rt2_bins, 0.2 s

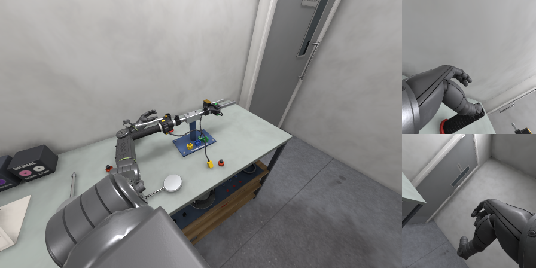R 491 -290 241, 62 16 -77, 75 19 64, 31, tips 12 9 91, 13 69 91, 5 36 62, -8 34 55, -18 32 50. L 421 725 131, 90 -40 18, -41 -91 4, 52, tips 12 -7 104, 20 -72 105, 5 -71 105, -8 -34 56, -18 -33 50. Base. Head 43 40. Camera 114 60 550, 56 53 -64, 69 -73 0

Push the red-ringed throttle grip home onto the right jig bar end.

0 128 128 128 128 128 128 156 128 128 128 128 128 128 128 128 128 128 128 128 128 128 128 134 119 120 132 127 129 91 128 128 128 128 128 128 128 128 128 128 128 128 128 128 128 128 128 128 128 128
